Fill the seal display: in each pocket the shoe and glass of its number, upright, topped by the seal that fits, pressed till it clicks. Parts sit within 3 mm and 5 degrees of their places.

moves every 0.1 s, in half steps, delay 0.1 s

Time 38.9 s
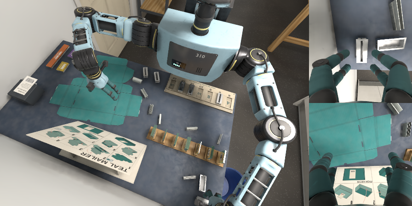C564 R445659342500600500594500465112t519434631i519566631m481566631r481434631e427619415 L565694221500600500533500594044t519530631i519470631m481470631r481530631e606624284

L502536508t500491499i500513498m500513498r500486497
L501552509t500496499i500505499m500505499r500494499
L500548507t500500501i500499500m500499500r500502500
L501534506t500503501i500495501r500506501
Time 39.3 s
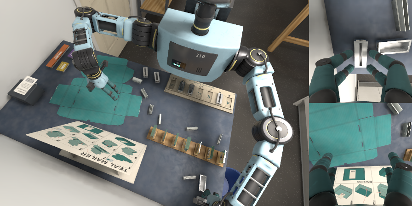C564 R445659342500600500594500465112t519434631i519566631m481566631r481434631e427619415 L564700222500600500533500594031t519525630i519477630m481477630r481522630e605626285

hold
L502504503500500500500
Lt500494500i500504501m500504501r500496501
Lm500504500r500496500
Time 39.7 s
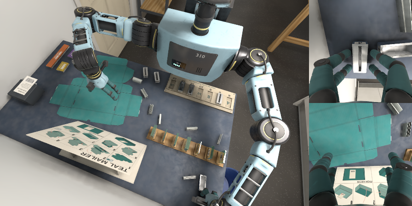C564 R445659342500600500594500465112t519434631i519566631m481566631r481434631e427619415 L565703222500600500533500594038t519527631i519473631m481473631r481527631e605628285

Lt500494500i500505500m500505500r500495500
Lt500494500i500506500m500505500r500495500
Lt500494500i500506500m500505500r500495500
Lt500499500i500501500m500499500r500495500
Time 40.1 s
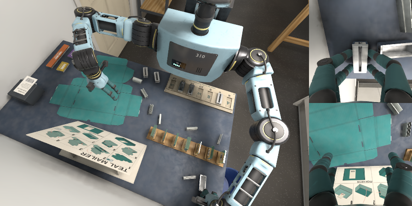C564 R445659342500600500594500465112t519434631i519566631m481566631r481434631e427619415 L564703222500600500533500594026t519520632i519478632m481478631r481521631e604628285

Lt500495498i500507498m500506498r500495498
Lt500487495i500519493m500518494r500484494
Lt500481492i500529487m500529488r500475489
Lt500480491i500531485m500530486r500473487
hold
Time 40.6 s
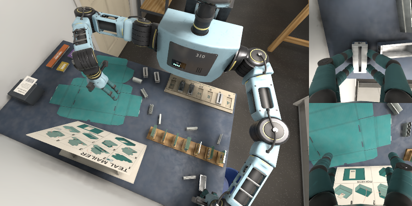C564 R445659342500600500594500465112t519434631i519566631m481566631r481434631e427619415 L564703222500600500533500594024t519519631i519478631m481479631r481519631e604628285

Li500530486e499514503
Le500528504
L501498502e500540507
Le496544509
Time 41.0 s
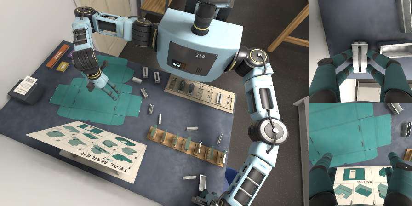C564 R445659342500600500594500465112t519434631i519566631m481566631r481434631e427619415 L564703222500600500533500594023t519518631i519479631m481479631r481519630e605630285

Le492544509
Le490542510
Le486542512
Le484540512
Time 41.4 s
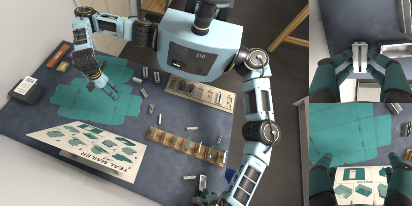C564 R445659342500600500594500465112t519434631i519566631m481566631r481434631e427619415 L564703222500600500533500594023t519518631i519479631m481479631r481519630e605637287

Le477540513
L501494502e477534513
L504478502e488518507
L505462504e501502502
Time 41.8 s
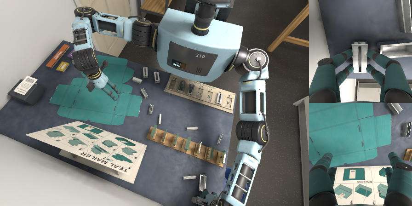C564 R445659342500600500594500465112t519434631i519566631m481566631r481434631e427619415 L564703222500600500533500594023t519518631i519479631m481479631r481519630e602644289

L506458506e511496498
L510464510e513498499
L515470514e517506502
L520472519
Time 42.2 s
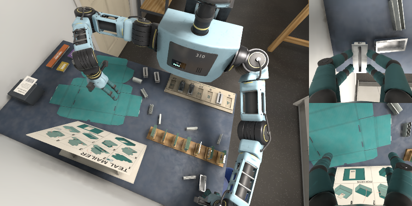C564 R445659342500600500594500465112t519434631i519566631m481566631r481434631e427619415 L566696223500600500533500594023t519518631i519479631m481479631r481519630e604645289

L529478527
L540484534
L559488551
L576490567
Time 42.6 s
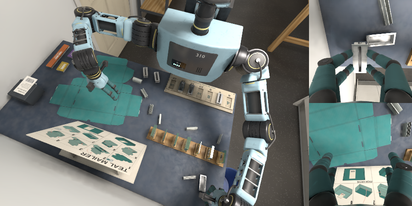C564 R445659342500600500594500465112t519434631i519566631m481566631r481434631e427619415 L570693227500600500533500594023t519518631i519479631m481479631r481519630e611648291

L591488582e610528547
L599486588502496499500e613520557
L601486587502488499500
L597488585503478501500
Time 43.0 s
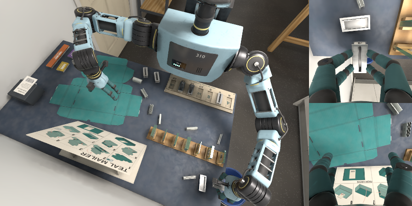C564 R445659342500600500594500465112t519434631i519566631m481566631r481434631e427619415 L586691241500600499532501595023t519518631i519479631m481479631r481519630e629652299

L593492582504468500500
L590494580504460500500
L587496579504454500500e590460573
L584496578503452501500e588444576
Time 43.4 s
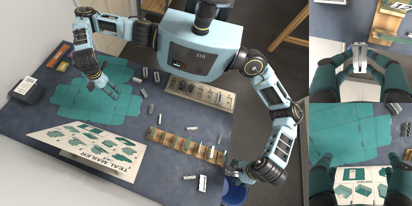C564 R445659342500600500594500465112t519434631i519566631m481566631r481434631e427619415 L601689254500600499514501599023t519518631i519479631m481479631r481519630e648650311

L579496577503454501500e582428578
L570496578503458501500e562452580
L565496578502458499500e538506591
L568498583502456499500e519548605
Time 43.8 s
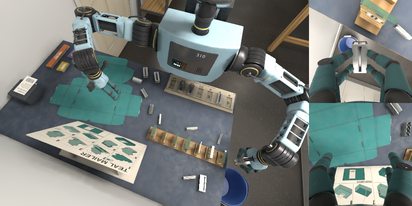C564 R445659342500600500594500465112t519434631i519566631m481566631r481434631e427619415 L614689267499600499487501599023t519518631i519479631m481479631r481519630e662640325

L576498588502454499500t500482493e505564617
L580498590503452498500
L580498590503452498500
L577498590503452498500
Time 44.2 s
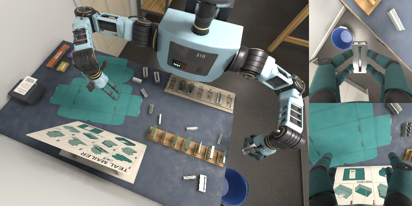C564 R445659342500600500594500465112t519434631i519566631m481566631r481434631e427619415 L627688282499600499462501592023t519518631i519479631m481479631r481519630e664650344

L576498588503452498500
L576498588503452498500
L574498589502452499500
L574498589502452499500
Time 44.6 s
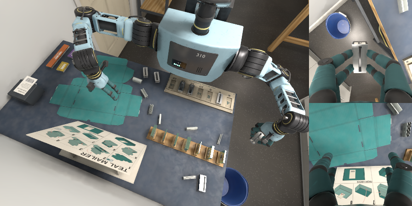C564 R445659342500600500594500465112t519434631i519566631m481566631r481434631e427619415 L639688296499600499438500578023t519518631i519479631m481479631r481519630e660656364

L574498589502452499500
L574498589503452498500e450506586
L574500589503452498500e451496583
L573500587502454499500e453488578
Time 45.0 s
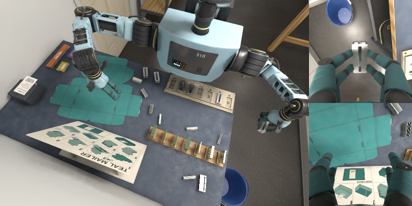C564 R445659342500600500594500465112t519434631i519566631m481566631r481434631e427619415 L652687311500600499418500558023t519518631i519479631m481479631r481519630e652658382

L565500578502458499500e461486564
L552498562502466499500e467492547
L533500541502478499500
L516500521
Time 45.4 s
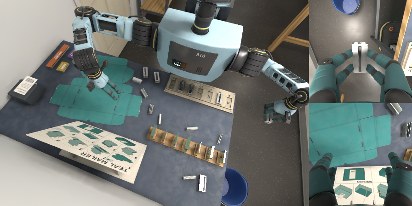C564 R445659342500600500594500465112t519434631i519566631m481566631r481434631e427619415 L663687324500600500407500537023t519518631i519479631m481479631r481519630e645657393

hold
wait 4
L500500500
L499500498
hold
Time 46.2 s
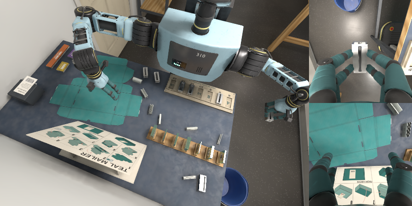C564 R445659342500600500594500465112t519434631i519566631m481566631r481434631e427619415 L664687325500600500406500535023t519518631i519479631m481479631r481519630e643656395

hold
Li500531485m500530486
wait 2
B499495500
B498483500
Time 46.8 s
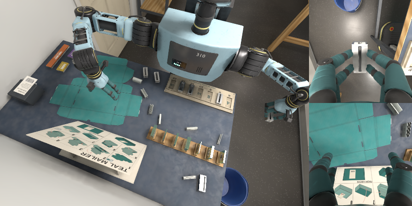C564 R445659342500600500594500465112t519434631i519566631m481566631r481434631e427619415 L664687325500600500406500535023t519518631i519479631m481479631r481519630e643656394

B496469500
B494456500
B492446500
B491440500
